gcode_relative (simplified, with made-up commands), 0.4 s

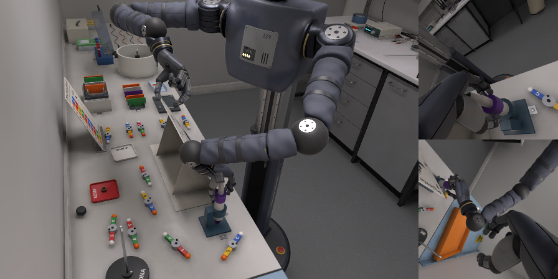R 462 -84 446, 77 28 -58, -46 87 -19, 37, tips 15 20 124, 24 72 126, 6 73 125, -10 40 66, -22 39 60. L 406 86 146, 0 0 -100, 96 -28 0, 40, tips 16 -19 124, 24 -74 125, 6 -74 125, -10 -41 60, -22 -40 55. Base. Camera 1081 496 902, -68 -47 -57, -60 80 6

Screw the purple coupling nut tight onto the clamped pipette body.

T1 G91 G1 X0.0 Y0.0 Z0.0 A0.0 B0.0 C0.0 S37.0
T2 G91 G1 X0.0 Y-0.3 Z0.3 A0.1 B0.3 C47.0 S39.1
T2 M100 (thumb) -0.5 -1.1 0.0
T2 M100 (ring) 0.1 1.3 5.2
T2 M100 (little) -0.4 -0.4 3.2
